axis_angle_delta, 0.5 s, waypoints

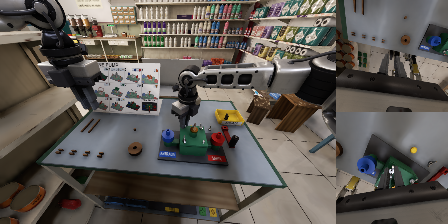R 470 -92 111, 0 0 -100, 61 -80 0, 13. L 412 211 262, 1 0 -100, -13 -99 0, 16. Base. Head -3 38. Camera 126 -4 451, 79 -4 -62, -5 -100 0

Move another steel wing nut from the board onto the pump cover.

right position: 0.0 0.0 -0.5; gripper: 2.4
base: 0.0 0.0 0.0
head: -0.1 -0.1
